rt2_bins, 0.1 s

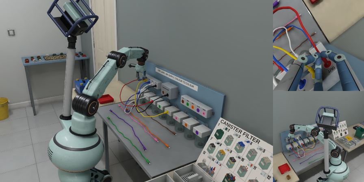R 551 374 233, 3 27 -96, 91 38 14, 0, tips 0 -2 146, 10 9 146, -6 3 142. Base. Camera -397 -1257 871, 46 81 -37, 87 -49 0

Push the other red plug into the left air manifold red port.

0 129 128 128 128 122 128 153 128 128 128 128 128 128 128 128 128 128 128 128
